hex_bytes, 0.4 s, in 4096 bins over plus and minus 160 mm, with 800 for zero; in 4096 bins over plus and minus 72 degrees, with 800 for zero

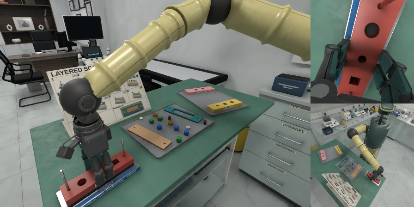R -172 376 333, -1 100 1, -69 -1 73, 56. Camera 431, -1 44 90, 100 2 0

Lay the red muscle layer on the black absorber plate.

8038088168008008009C2
